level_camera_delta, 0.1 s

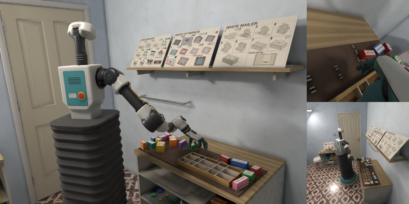R 256 620 1345, 5 100 -1, 96 -5 -27, 91, tips 15 -6 125, 24 99 126, 6 100 126, -10 40 66, -21 39 59. Base. Camera 699, -1 21 98, 100 6 0

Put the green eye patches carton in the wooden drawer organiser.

R502500536500479501499t500500500i500500500m500500500r500500500l500500500 B500500500
